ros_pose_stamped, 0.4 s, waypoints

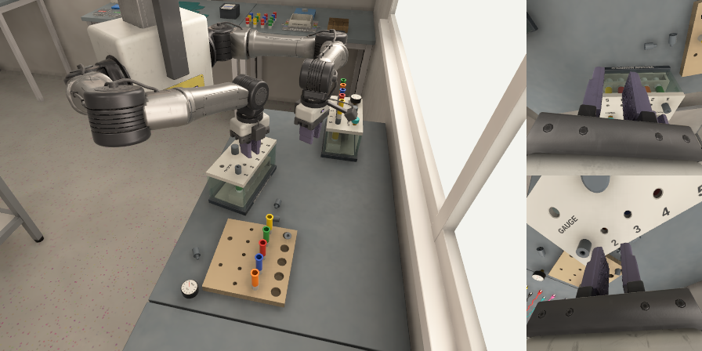R 411 -5 179, 2 -4 -100, 16 99 -4, 18. L 520 120 217, 0 0 -100, 10 -100 0, 26. Base. Camera 928 -518 739, -50 55 -67, 74 68 1
right_pose: {position: {x: 0.4113, y: -0.0053, z: 0.1795}, orientation: {x: 0.078, y: 0.997, z: -0.019, w: 0.013}}
right_gripper: {position: 0.0183}
left_pose: {position: {x: 0.5204, y: 0.1201, z: 0.2171}, orientation: {x: 0.999, y: 0.049, z: 0.000, w: 0.002}}
left_gripper: {position: 0.0257}
base: {forward: 0.0000, left: 0.0000, turn_left: 0.000}

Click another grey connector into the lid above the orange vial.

right_pose: {position: {x: 0.4949, y: -0.0387, z: 0.1156}, orientation: {x: -0.140, y: 0.989, z: -0.044, w: 0.021}}
left_pose: {position: {x: 0.5203, y: 0.1203, z: 0.2168}, orientation: {x: 0.999, y: 0.049, z: 0.000, w: 0.001}}
